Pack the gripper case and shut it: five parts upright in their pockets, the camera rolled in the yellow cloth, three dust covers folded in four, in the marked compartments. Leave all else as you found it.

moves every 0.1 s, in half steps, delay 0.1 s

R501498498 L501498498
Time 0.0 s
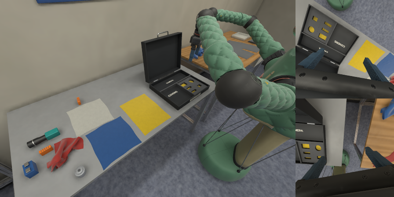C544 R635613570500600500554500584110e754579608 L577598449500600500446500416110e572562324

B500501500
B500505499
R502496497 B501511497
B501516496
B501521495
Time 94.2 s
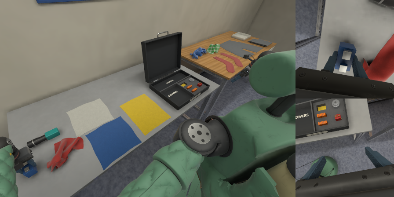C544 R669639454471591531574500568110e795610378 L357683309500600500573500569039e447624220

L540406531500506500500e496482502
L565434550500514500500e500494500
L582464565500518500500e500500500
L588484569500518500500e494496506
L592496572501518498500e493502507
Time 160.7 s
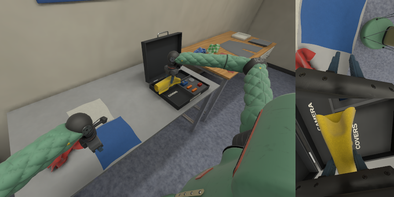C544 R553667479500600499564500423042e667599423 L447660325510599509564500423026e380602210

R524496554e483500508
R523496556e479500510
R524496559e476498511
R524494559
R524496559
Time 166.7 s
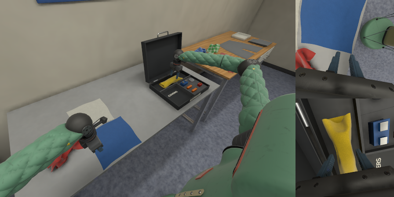C544 R569676512500600500564500423060e661601426 L447660325510599509564500423026e380602210

R501456498
R499466497
R499476497
R499486497
hold
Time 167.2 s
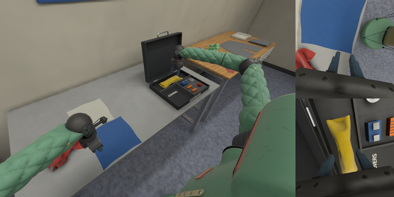C544 R569669512500600500564500423060e662600426 L447660325510599509564500423026e380602210

hold
hold
R495494482 L498498499
R487490465499500502496 L497500501
R476484441 L494502501
R467480419498500503492 L492502505
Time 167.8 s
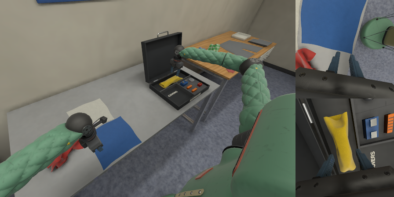C544 R566668505499600499563500423057e664600425 L446661326510599509564500423026e380602210

R460478404e508492495 L491502506
R459478402498500503497e505488496 L491502506
R457478398496500502500 L491502506
R456480400495500504497 L491504506501500498503
R450484401 L490502508
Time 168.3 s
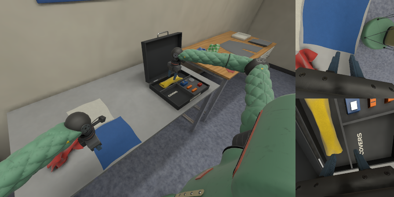C544 R555663480496600497564500423046e669599422 L444662328511599509564500423026e379603211

R449488402496500502500 L488502507
R448490404496500502500e476490511 L490502505
R443490404498500503497e470488514 L491504506
R441492407498500503500e463488516 L491504506
R437496406e456488519 L490504508
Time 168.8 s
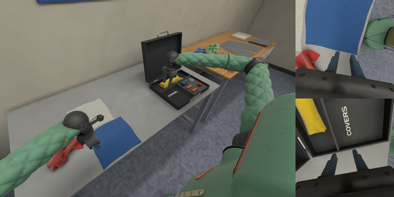C544 R541661456494600496564500423043e666597424 L441663330511599509564500423029e379604212

R436498411e447490523 L490502508
R434500411498500503500e440486523 L491502506500500500503
R432502413 L491502506
R432504413499500502497 L491502506
R431504415499498502500 L490502508
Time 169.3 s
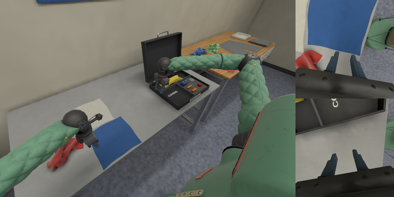C544 R523662433493600495563501423042e653593428 L439664333511599509564500423032e379605214

R431504412e417488525 L490502508
R432504413496500502500e416486522 L491502506
R432502413e413484520 L491502506
R434504414 L491504506
R431504415499500502500 L493502507500500500503
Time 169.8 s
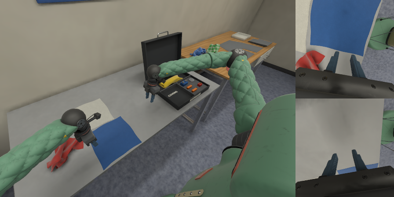C544 R505664411492599493564500423040e633589433 L436666335511599509564500423032e379605215

R431504415498500503497e405494514 L492502509
R432504413e402490510 L492502509
R432504413e399492508 L493502507
R432504413499500502500e392498504 L491502506
R435504417e395498501 L490502508
